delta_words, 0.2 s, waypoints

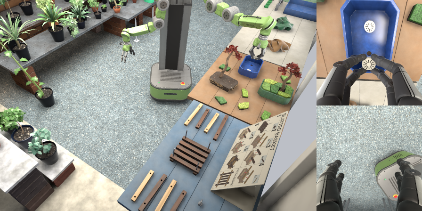R -265 1310 1848, 0 100 0, 54 0 84, 126, tips 18 -74 147, 18 74 147, -18 74 147, -18 -74 147. L 721 942 1364, 0 100 0, -85 0 52, 9, tips 19 11 146, 18 -14 146, -18 -13 147, -18 11 147. Base. Camera 1854, 2 73 68, 100 -2 0

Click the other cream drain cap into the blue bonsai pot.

R near 1 ccw 1t500500500i500500500m500500500r500500500 L left 1 down 11 tipaway 0 close 9t499495498i502508497m502509496r502493497 B500500500
